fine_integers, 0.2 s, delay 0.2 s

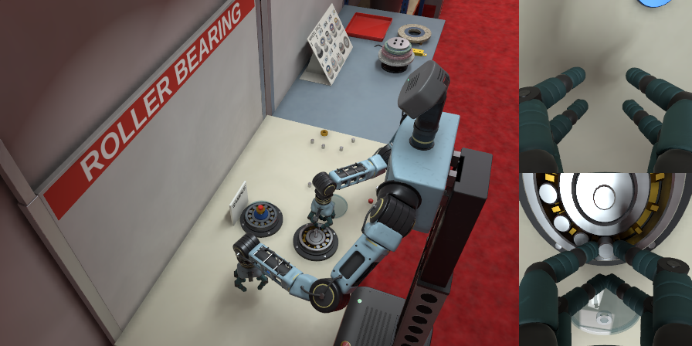R 335 -30 53, 0 0 -100, 100 -1 0, 9, tips 18 -12 130, 19 13 130, -19 5 127, -19 -5 127. L 470 331 83, 0 0 -100, -87 -49 0, 37, tips 18 27 131, 19 -27 131, -19 -26 131, -19 26 131. Base. Camera 49 1047 1499, 31 -62 -72, -92 -40 -5
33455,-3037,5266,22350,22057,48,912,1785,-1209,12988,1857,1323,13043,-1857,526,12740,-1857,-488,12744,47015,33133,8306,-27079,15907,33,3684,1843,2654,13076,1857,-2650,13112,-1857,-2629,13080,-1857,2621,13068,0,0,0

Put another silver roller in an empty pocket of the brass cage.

33447,-3048,5387,22351,22055,54,1053,1778,-1445,13012,1857,1540,13047,-1857,747,12749,-1857,-709,12754,46997,33140,8313,-27078,15907,31,3705,1840,2658,13072,1857,-2696,13098,-1857,-2580,13100,-1857,2591,13071,-6,-5,1
